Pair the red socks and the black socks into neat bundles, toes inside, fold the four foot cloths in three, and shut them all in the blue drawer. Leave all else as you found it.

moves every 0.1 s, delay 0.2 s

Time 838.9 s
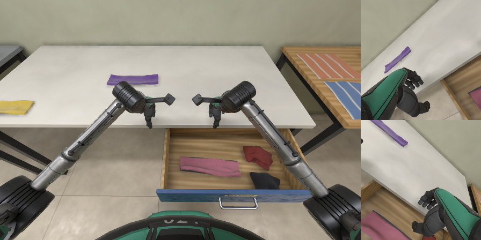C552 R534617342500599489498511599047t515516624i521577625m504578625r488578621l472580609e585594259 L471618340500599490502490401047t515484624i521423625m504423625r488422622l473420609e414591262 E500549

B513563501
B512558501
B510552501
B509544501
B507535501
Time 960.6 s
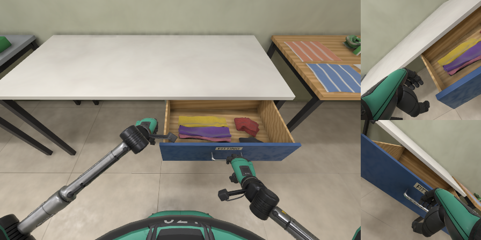C552 R553659305500597526499474597046t515516624i521578625m504578625r488578622l472580609e600585205 L473636332500599510500510401044t515482624i521424625m504423625r488423622l472421610e412596243 E500549

R501523498502500500500
R501520500
R500517499501500500500
R499509500
hold
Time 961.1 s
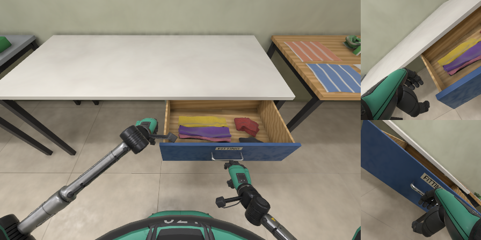C552 R554671305500596529499471596046t515516624i521578625m504578625r488578622l472580609e592590203 L473636332500599510500510401044t515482624i521424625m504423625r488423622l472421610e412596243 E500549

R500500500
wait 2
R500500500
R500500501
R500501503
R500502505
R500503506
R500503507
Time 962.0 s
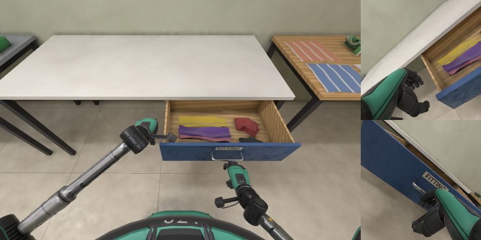C552 R554672305500596529499471596046t515516624i521578625m504578625r488578622l472580609e591591204 L473636332500599510500510401044t515482624i521424625m504423625r488423622l472421610e412596243 E500549

R500502508
R500501509
R500500512e502503511
R501500513e503503512
R501500514500500500500m501503501e503503513
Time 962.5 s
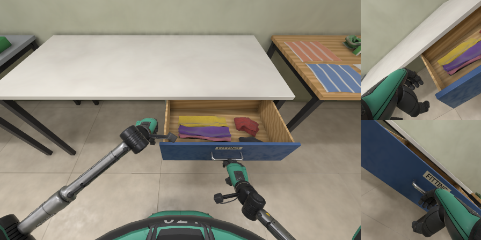C552 R554673309500596529499471596045t515516624i521578625m504575625r488578622l472580609e590593207 L473636332500599511500511401044t515482624i521424625m504423625r488423622l472421610e412596244 E500549

R500500515e502504514
R500500517m500503501e501504515
R500500517e501504516
R500500518m500504500e501504516
R500500519e501504517
